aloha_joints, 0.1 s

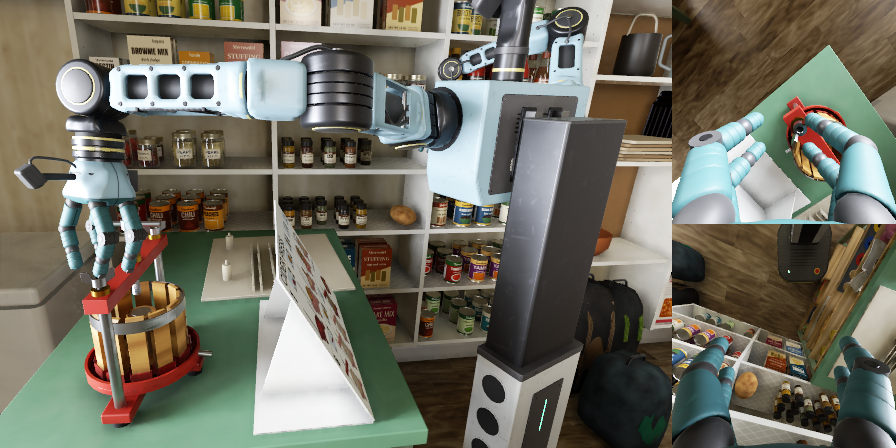R joints -20 146 35 122 -43 67 139, 375 -167 358, 0 0 -100, 0 100 0, 112, tips 19 -66 131, 19 66 131, -19 66 131, -19 -66 131. L joints 74 127 -82 74 -90 88 -24, 69 757 282, -14 12 -98, 88 47 -7, 42, tips 19 29 131, 19 -29 131, -19 -29 131, -19 29 131. Torso joints 875. Base. Camera -517 746 507, 81 -49 -31, -51 -86 3
[1.295, 2.209, -1.431, 1.288, -1.574, 1.531, -0.424, 0.38, 0.019, 0.029, 0.131, 0.019, -0.029, 0.131, -0.019, -0.029, 0.131, -0.019, 0.029, 0.131, -0.350, 2.552, 0.618, 2.121, -0.743, 1.172, 2.434, 1.00, 0.019, -0.066, 0.131, 0.019, 0.066, 0.131, -0.019, 0.066, 0.131, -0.019, -0.066, 0.131, 0.875, 0.000, 0.000, 0.000]

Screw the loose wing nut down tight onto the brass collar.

[1.227, 2.203, -1.426, 1.349, -1.663, 1.581, 0.124, 0.39, 0.019, 0.030, 0.131, 0.019, -0.030, 0.131, -0.019, -0.031, 0.131, -0.019, 0.030, 0.131, -0.352, 2.553, 0.618, 2.121, -0.743, 1.170, 2.435, 1.00, 0.019, -0.066, 0.131, 0.019, 0.066, 0.131, -0.019, 0.066, 0.131, -0.019, -0.066, 0.131, 0.875, 0.000, 0.000, 0.000]
